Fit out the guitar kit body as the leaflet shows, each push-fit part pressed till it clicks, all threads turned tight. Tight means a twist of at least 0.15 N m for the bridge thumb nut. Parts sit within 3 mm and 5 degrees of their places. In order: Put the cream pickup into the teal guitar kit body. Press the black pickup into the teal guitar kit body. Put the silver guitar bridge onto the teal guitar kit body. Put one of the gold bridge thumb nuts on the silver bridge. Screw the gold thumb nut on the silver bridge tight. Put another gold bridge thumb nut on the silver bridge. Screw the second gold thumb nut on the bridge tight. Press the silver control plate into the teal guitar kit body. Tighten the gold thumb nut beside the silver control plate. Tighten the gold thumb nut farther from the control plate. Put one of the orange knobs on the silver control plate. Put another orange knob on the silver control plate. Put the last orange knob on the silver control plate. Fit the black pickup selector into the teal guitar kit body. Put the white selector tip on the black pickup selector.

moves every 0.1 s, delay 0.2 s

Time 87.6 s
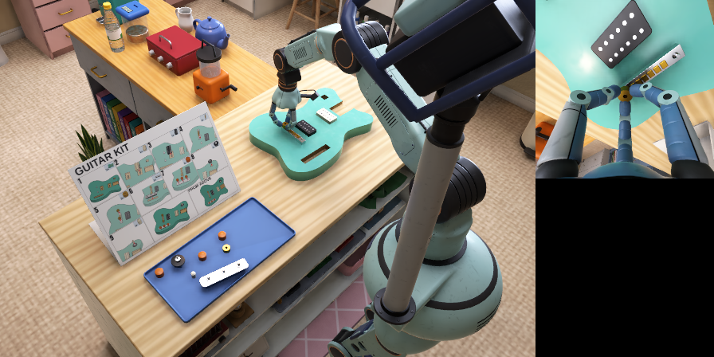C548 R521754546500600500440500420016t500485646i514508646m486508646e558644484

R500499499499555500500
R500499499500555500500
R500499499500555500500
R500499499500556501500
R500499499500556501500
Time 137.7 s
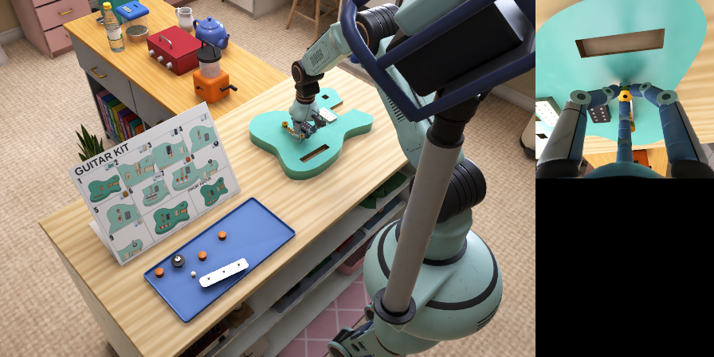C548 R534754531500600500400500506015t500484646i515507646m487507646e564631477

R500500499499555500500
R500499500500555500500
R499499500500555500500
R499499500500555501500
R499499500500555501500
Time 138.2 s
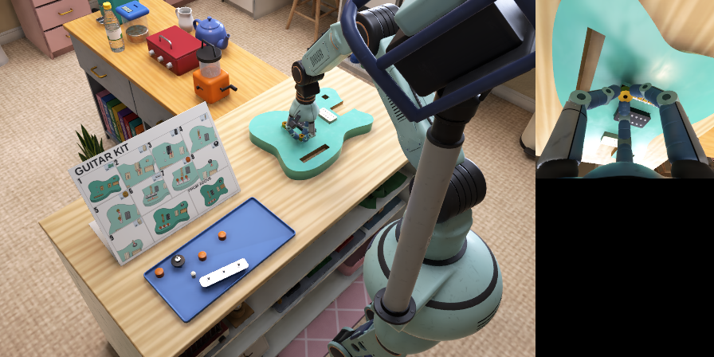C548 R534754531500600500454500589015t500485646i514508646m486507646e564631477

R499499500500555501500
R499500500500555500500i482499492m512490492
R500500500500556500500
R500499500500556500500i483499493m512488492
R500499500500555501500
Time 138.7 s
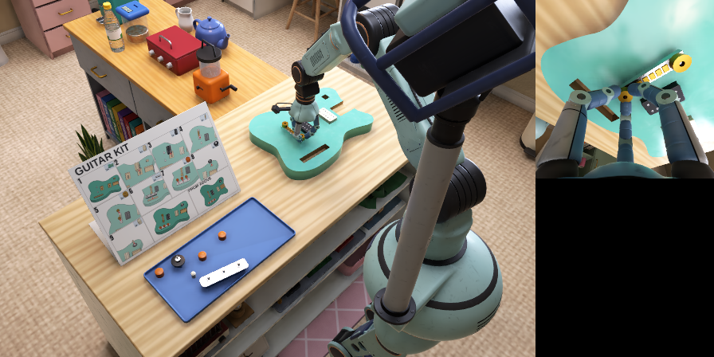C548 R534754531500600500553500585015t500485646i515506646m487509647e564631477

R500500500500555501500
R500500500500555500500
R500499500500555500500
R500499500500556500500
R500499500500556501500
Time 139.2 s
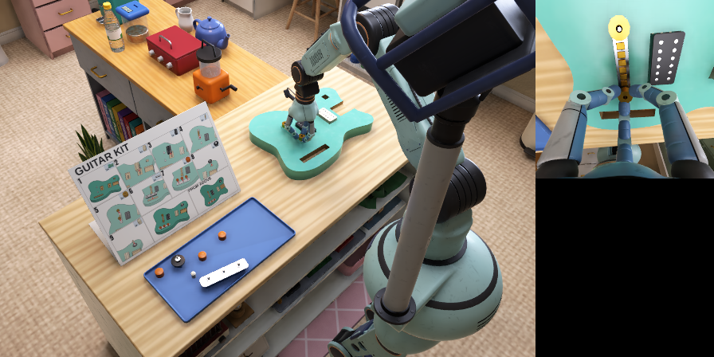C548 R534754531500600500600500498015t500485646i513508646m485508647e564631477

R500499500500551501500
R500499499500532500500
R499499499500512500500
hold
hold
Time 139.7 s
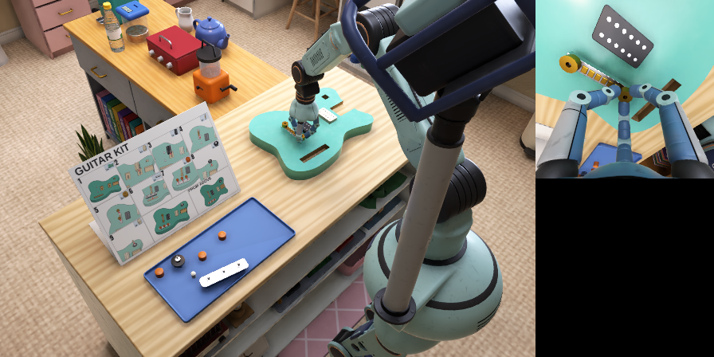C548 R534754531500600501567500426015t500485646i513508646m485507647e564631477

hold
R500499499500496500500t500505498i492498497m508495496
R500499499500490500500t500499500i499500500m501500500
R499499499500473500500t500498500i502501500m498501500
R499499499500455500500t500496500i503502500m497502500
R500499500500447499500i502501499
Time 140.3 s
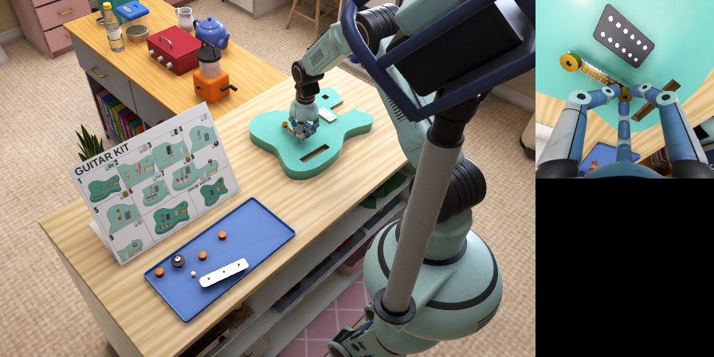C548 R534754531500600501571501430017t500484646i514509647m485507647e564630477

R500499500500445499500t500498500
R500500500500445500500i501500500m498501500
R500500500500445500500t500499500m499501500
R501500500500445500500i501500500
R500500500500446500500i501500500m500501500
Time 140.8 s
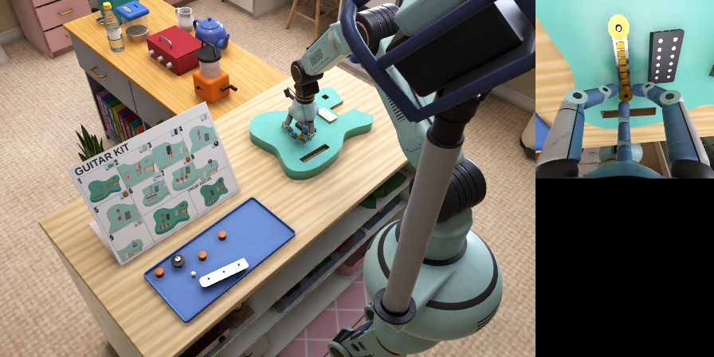C548 R534754531500600500599500516024t500480646i517511646m482509647e564630477

R500500500500445500500
R500500500501445500500
R501500500501446500500
R501499500500446499500
R500499500500446499500
